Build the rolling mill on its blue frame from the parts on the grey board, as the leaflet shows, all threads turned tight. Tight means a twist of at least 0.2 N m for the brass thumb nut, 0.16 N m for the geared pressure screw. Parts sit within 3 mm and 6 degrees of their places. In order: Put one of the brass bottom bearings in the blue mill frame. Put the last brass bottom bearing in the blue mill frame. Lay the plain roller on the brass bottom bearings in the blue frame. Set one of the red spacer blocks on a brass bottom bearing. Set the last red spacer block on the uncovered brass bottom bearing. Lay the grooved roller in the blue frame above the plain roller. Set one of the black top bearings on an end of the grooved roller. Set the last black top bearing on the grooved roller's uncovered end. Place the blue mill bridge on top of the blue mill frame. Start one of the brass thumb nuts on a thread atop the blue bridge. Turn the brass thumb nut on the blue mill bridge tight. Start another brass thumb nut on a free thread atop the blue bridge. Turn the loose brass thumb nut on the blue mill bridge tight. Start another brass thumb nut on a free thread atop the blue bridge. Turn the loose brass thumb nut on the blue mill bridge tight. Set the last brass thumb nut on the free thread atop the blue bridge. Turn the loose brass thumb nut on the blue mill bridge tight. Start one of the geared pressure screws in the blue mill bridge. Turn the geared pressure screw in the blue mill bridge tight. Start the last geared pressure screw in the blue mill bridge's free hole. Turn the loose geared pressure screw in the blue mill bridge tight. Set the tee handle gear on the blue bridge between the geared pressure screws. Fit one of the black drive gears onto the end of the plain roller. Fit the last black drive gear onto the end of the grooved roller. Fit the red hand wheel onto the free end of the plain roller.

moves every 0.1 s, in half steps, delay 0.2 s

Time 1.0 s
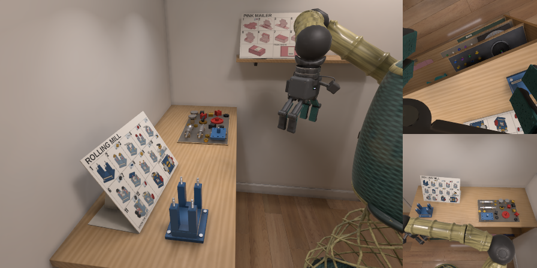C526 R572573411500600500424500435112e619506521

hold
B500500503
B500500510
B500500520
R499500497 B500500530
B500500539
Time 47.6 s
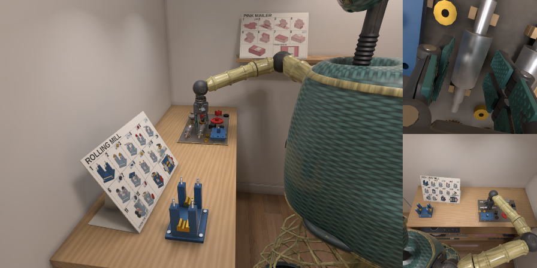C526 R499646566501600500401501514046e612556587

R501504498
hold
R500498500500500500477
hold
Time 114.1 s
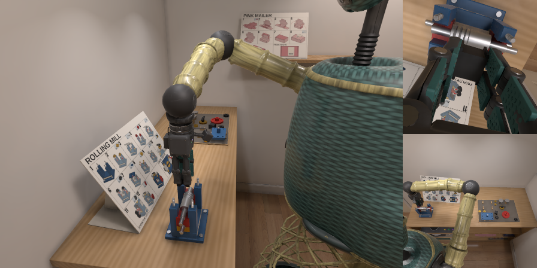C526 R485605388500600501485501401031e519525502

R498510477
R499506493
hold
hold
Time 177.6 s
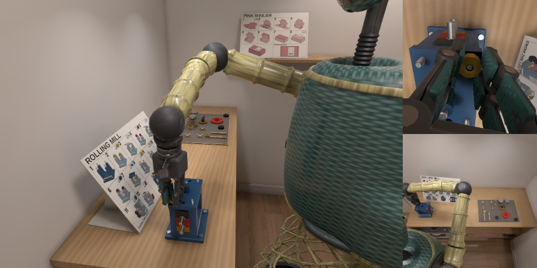C526 R478616382500600500422500562020e514532494

R502500501501600498500
R503500499500600500500
R503498499500600500500
R503498499500600500500
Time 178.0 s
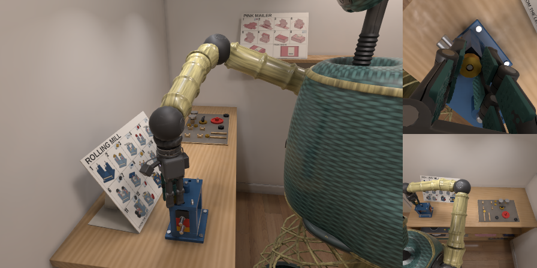C526 R478616382500600500486500599020e516524491

R503498499500600500500
R503498499500600500500
R503498499501600498500
R501498498501598498500
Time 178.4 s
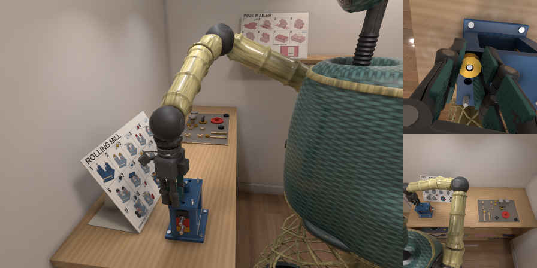C526 R478616382500600500551500586020e519514487

R501498498500582500500e513464477
R501498498500560500500
R501498498500536500500
R501498498500516500500
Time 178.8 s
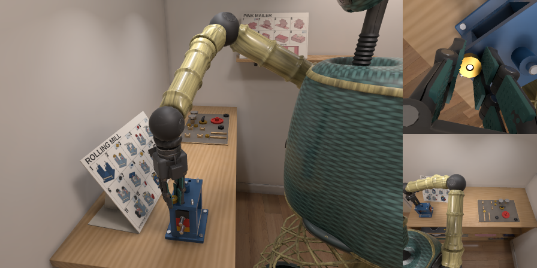C526 R478617382500600500592500539022e521507482

R501498498500508500500
hold
R501498498500504500511
hold
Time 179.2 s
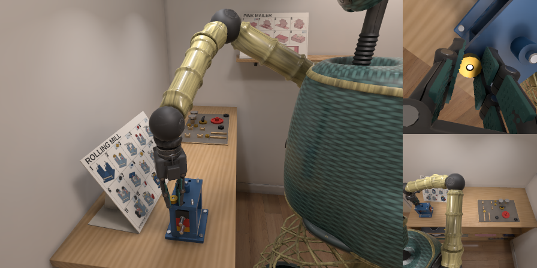C526 R478617382500600500595500530022e522506482

hold
hold
hold
hold
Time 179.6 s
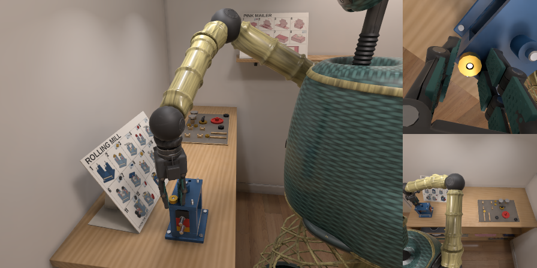C526 R478616382500600500596500529033e522506481

R500486500
R502470501
R501448503
R501434507500500500503
